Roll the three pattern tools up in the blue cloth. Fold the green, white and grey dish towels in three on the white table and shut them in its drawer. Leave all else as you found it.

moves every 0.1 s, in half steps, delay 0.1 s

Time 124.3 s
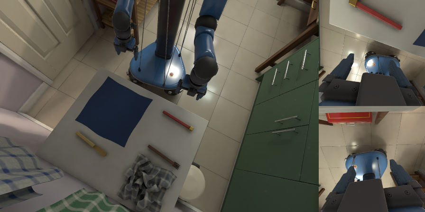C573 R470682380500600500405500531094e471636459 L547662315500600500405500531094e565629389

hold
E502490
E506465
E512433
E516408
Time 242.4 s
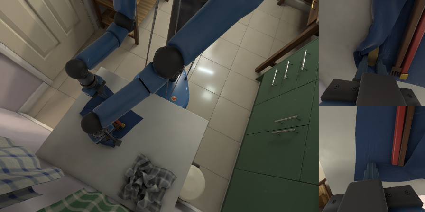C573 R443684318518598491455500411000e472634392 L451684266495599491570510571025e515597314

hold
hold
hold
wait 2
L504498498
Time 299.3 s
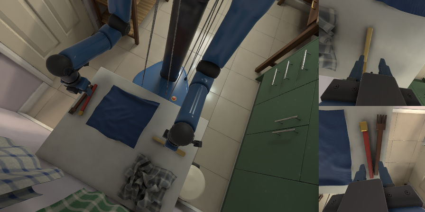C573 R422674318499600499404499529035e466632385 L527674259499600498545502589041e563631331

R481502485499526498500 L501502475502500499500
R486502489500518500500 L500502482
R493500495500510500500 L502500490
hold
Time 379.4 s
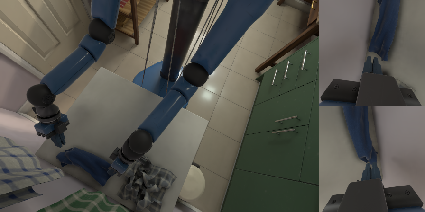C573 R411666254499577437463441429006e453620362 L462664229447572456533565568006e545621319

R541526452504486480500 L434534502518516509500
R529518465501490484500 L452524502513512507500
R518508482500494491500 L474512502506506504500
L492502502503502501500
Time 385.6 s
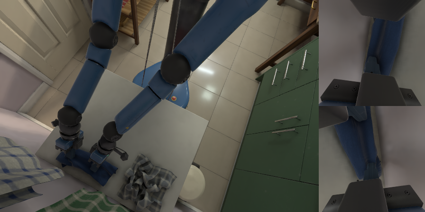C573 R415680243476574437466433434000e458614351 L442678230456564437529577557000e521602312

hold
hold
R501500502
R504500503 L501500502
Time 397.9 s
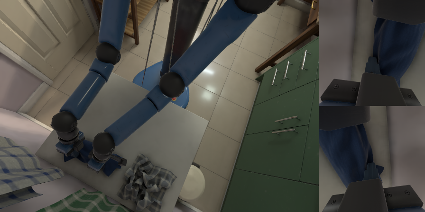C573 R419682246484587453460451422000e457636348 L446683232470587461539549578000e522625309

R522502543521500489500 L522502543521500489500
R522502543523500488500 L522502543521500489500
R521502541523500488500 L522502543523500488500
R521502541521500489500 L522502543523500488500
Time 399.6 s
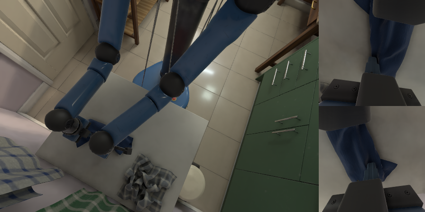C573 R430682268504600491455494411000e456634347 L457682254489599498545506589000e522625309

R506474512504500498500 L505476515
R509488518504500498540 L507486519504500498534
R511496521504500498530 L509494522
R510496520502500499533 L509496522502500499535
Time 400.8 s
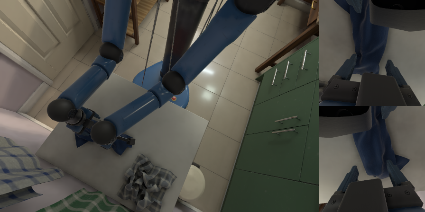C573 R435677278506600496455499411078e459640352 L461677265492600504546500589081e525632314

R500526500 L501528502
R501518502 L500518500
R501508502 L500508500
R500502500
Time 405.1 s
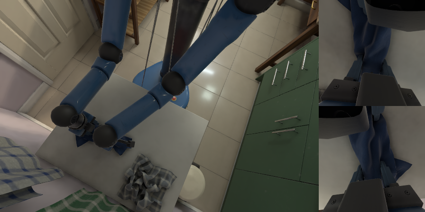C573 R434684276506600497455500411045e458639351 L460684263492600504545500589049e525631313

R500480500493500504500 L500480500495500503500
R500474500493500504500 L500474500493500504497
R502472499493500504500 L500472500493500504496
R502474499491500505500 L500472500493500504509
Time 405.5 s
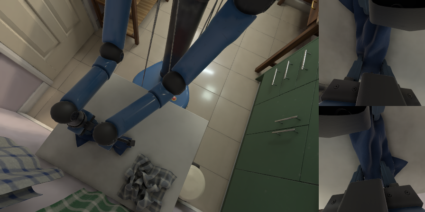C573 R434681276504600493455496411045e459640353 L460681263490600501545504589048e526633315

R499474498491500505500 L500474500493500504500
R499474498493500504500 L499476498492500502500
R499478498495500503500 L499478498492500502497
R500486500496500502497 L498484501495500503509
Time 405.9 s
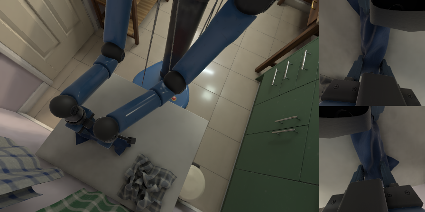C573 R434674275500599486455488411045e460642354 L460675262487599494545511589047e527635316

R500492500 L500492500
hold
R500498500498500501509
R500500500498502501497
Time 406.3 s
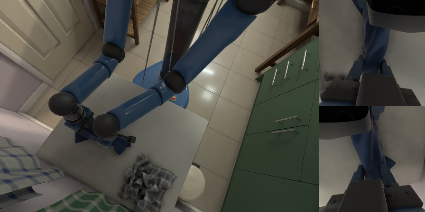C573 R433672275500599485455486412045e460642354 L460672262486599491545514588046e527635317

hold
hold
hold
R500498500499500498496
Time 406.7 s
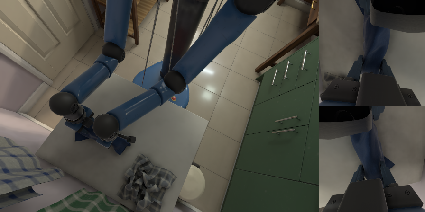C573 R433673275499599484455486412044e460642355 L460673262486599491545514588047e527635317

hold
R500498500500500500500
hold
R500498500500500500496
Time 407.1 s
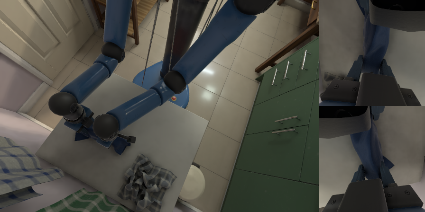C573 R433673275500599484455486412042e460642355 L460672262486599491545514588047e527635317

R500500500500500500509
R501500502500500500497 L501500502500500500497
hold
R500500500500500500497
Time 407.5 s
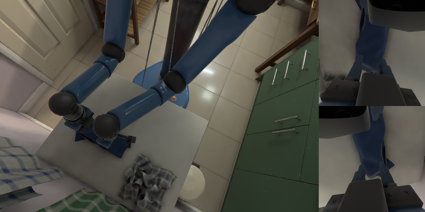C573 R433672275500599484455486412041e460642355 L460673262486599492545514588046e527635317

L500498500500500500496
hold
R500498500500500500497 L500500500500500500497
R500498500500500500497
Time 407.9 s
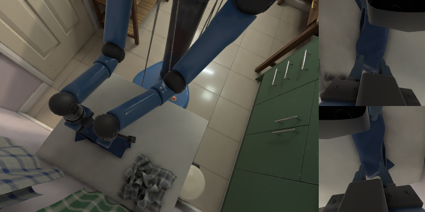C573 R433673275500599484455486412037e460642355 L460672262486599492545514588039e527635317

L500500500500500500497
hold
R501500502500500500507 L500498500500500500503
R501500502502500499500 L501498502502500499500
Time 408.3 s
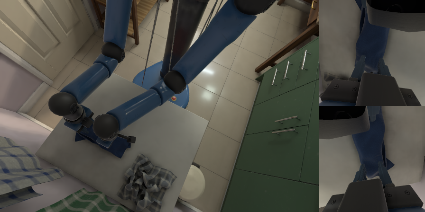C573 R433673275500599484455486412039e460642355 L460673262486599492545514588036e527635317

R501500502504500498516 L499500503504500498520
R501502502505500497500 L499502503505500497500
R500504504507500496519 L499502503506500495527
R501504506507500496500 L500502504506500495500
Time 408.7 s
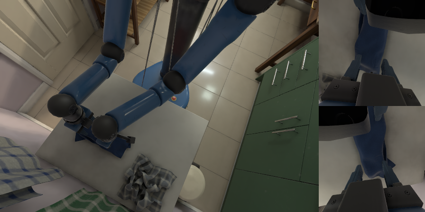C573 R434673276501599488455489411061e460641354 L460673263488599495545510589063e526634316

R502502504507500496515 L500504504507502496515
R502506504507500496500 L502508504507502496500
R500512504507500496500 L501512502506500495500
R499524503505500497500 L501522502
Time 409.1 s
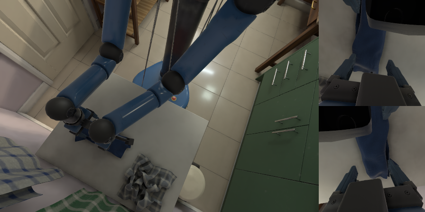C573 R434674277504600493455496411083e459640352 L460675264492600500546504589085e525632314

R500532500504500500500 L499530503501500497500
R500534500 L501534502503500496500
R500532500503500501500 L500532500
R501526502 L500526500502500499500
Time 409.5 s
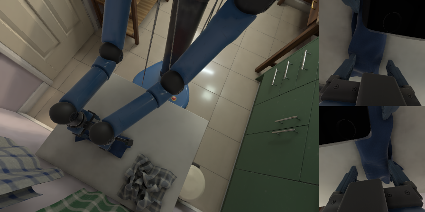C573 R433681277505600496455499411083e459640352 L460680264494600502546501589084e524630314

R502520499502500499500 L504530503503500496500
L503530501
hold
R496504497 L504530503
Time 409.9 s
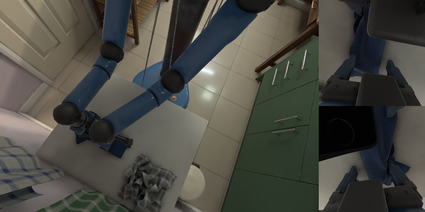C573 R434684277505600497455499411083e459640352 L459681263494600499546503589084e524630314

hold
hold
hold
R496506493
R495508491
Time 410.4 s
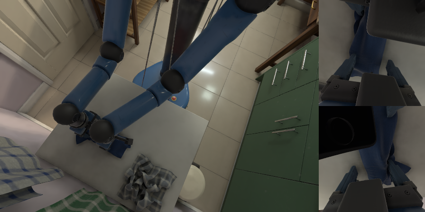C573 R434684277505600497455499411083e459640352 L459681263494600498545504589084e524631314

hold
hold
hold
hold
L505516502513500495507
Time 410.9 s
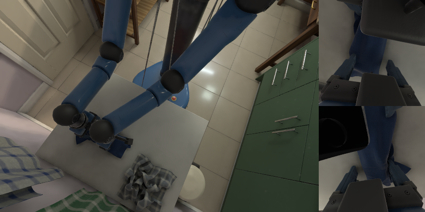C573 R434685277505600497455499411083e459639351 L459681263494600498545504589084e524631314

L504504498515500495510
L497498486513500495500
L494496479510500497500
L495496485
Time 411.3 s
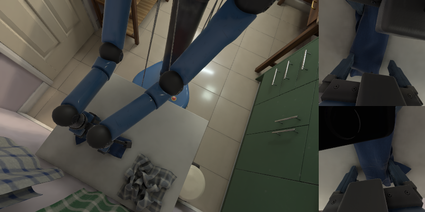C573 R433685276505600497455499411083e459639351 L459680261496600504545498589094e522627312

R500504500
L500498500502500499500
hold
hold
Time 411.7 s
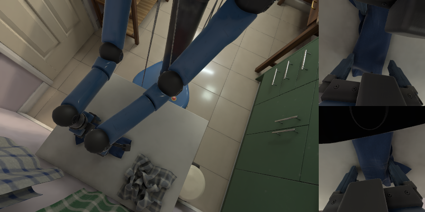C573 R433685276504600497455499411083e459639351 L458680260497600506545496589094e520623309

hold
hold
L499502498
L499508498498500501500
L499510498496500502500
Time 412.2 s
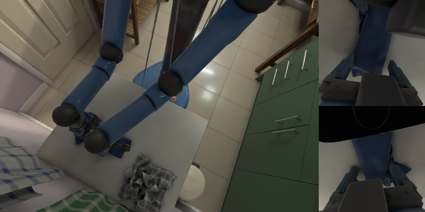C573 R433685276504600497455499411083e459639351 L458680260497600506545496589094e520623309

L497512499
L497512499498500501500
L497510499496500502500
L497510499
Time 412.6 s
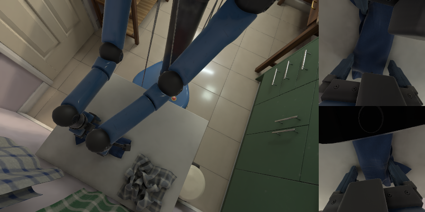C573 R433685276504600497455499411083e459639351 L458683260496600504545498589094e521624310

L499512498498500501500
L499510498
L499504498498500501500
hold
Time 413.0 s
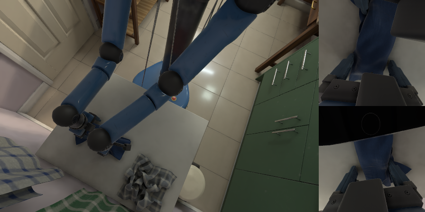C573 R433685276504600497455499411083e459639351 L458685260495600503545500589094e521625310

hold
hold
R500504500502500499497 L501502502499500498497
hold
R500502500 L502500504
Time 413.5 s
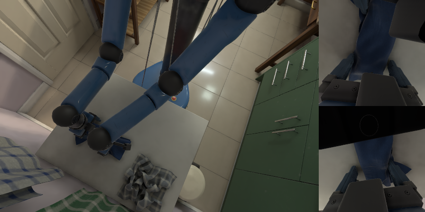C573 R433685276504600497455499411083e459639351 L458685260495600502545500589094e521625311

R501502502502500499497 L502500504
R501502502 L502500504
R501502502502500499497 L502500504502500499497
L502500504
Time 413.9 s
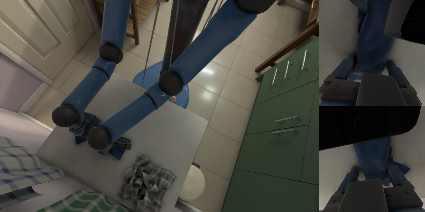C573 R433685276504600497455500411075e459639351 L458685260495600502545500589088e522626311

R501502502502500499497 L501500502500500500497
L502500504
R501502502502500499497 L502500504500500500497
L502500504
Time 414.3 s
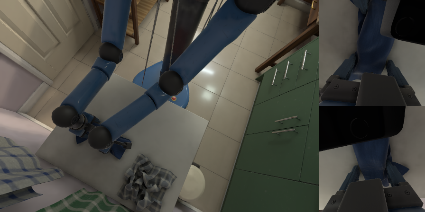C573 R433685276505600498455500411069e459639351 L458685261495600502545500589082e522627311

R500500500500500500497 L502500504500500500497
L502500504
R501500502502500499497 L502500504500500500497
L502500504
